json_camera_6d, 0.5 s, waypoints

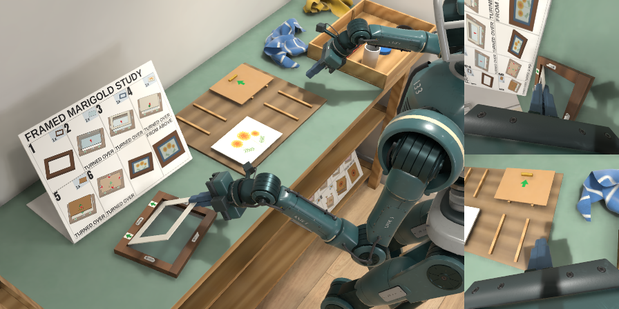R 244 -253 2064, -60 51 62, 20 -65 73, 0. L -91 115 1646, -81 17 56, 42 83 36, 1. Base. Camera 2073, 4 -74 -67
{"right": {"position": [0.244, -0.253, 2.064], "rotation": [-0.776, -0.559, -0.292, 0.197, -0.655, 0.730], "gripper": 0.000}, "left": {"position": [-0.091, 0.115, 1.646], "rotation": [0.403, -0.524, 0.750, 0.419, 0.834, 0.358], "gripper": 0.001}, "base": [0.000, 0.000, 0.000]}

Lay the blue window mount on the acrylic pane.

{"right": {"position": [0.244, -0.253, 2.064], "rotation": [-0.780, -0.554, -0.293, 0.190, -0.654, 0.732], "gripper": 0.000}, "left": {"position": [-0.091, 0.113, 1.649], "rotation": [0.411, -0.559, 0.720, 0.431, 0.816, 0.386], "gripper": 0.000}, "base": [0.000, 0.000, 0.000]}
